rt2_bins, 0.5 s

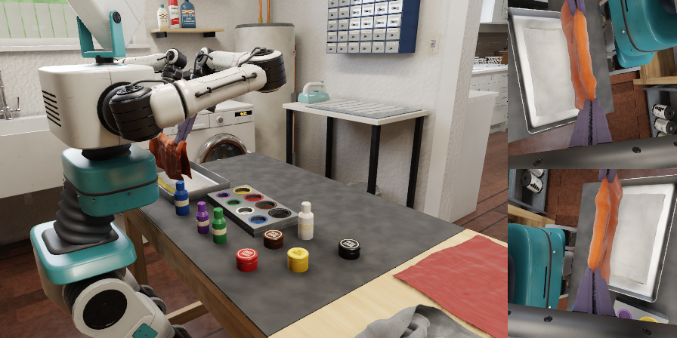R 274 52 176, -40 12 -91, 91 -4 -41, 2. L 281 230 175, -41 -12 -91, -91 5 40, 2. Base. Camera -216 -977 448, 57 76 -31, 79 -61 -3

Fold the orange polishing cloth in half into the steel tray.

0 114 129 113 128 131 128 255 114 129 112 128 130 128 245 128 128 128
